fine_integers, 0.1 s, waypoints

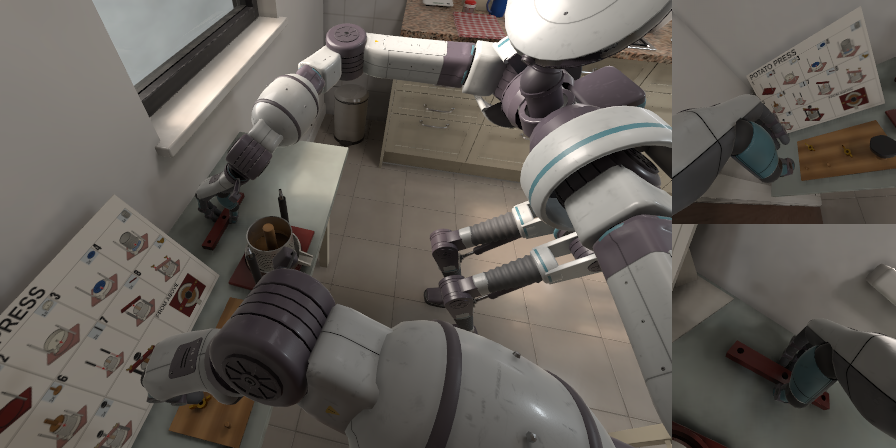R 911 50 22, 0 0 -100, 98 -21 0, 33, tips 21 31 153, 29 85 154, 5 84 155. L 750 535 235, 1 0 -100, -100 -9 -1, 27, tips 21 -34 153, 29 -81 155, 6 -82 155. Base. Camera 587 640 715, -1 -64 -77, -100 -2 2
91072,4981,2213,24381,19799,65,3292,2142,3139,15296,2944,8512,15414,537,8430,15461,74973,53466,23471,-23140,21176,-71,2705,2127,-3433,15287,2947,-8146,15464,564,-8210,15452,0,0,0

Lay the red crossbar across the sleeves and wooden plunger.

91119,5037,2195,24382,19797,67,2687,2136,3342,15298,2945,8299,15416,537,7930,15461,74977,53489,23452,-23124,21265,-67,2689,2121,-3461,15289,3040,-8165,15471,567,-8209,15450,57,14,-5
